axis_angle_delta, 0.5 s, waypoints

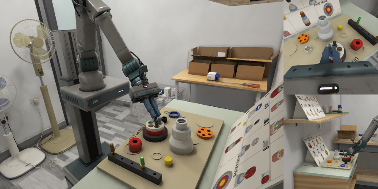R 640 -116 90, 74 -30 -60, -37 -93 1, 9. Camera 980 -553 394, -63 68 -38, 75 66 -6

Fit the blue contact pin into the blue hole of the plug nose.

position: 0.0 0.0 -0.2; rotation: -0.09 -0.98 0.15 0.2; gripper: 2.4
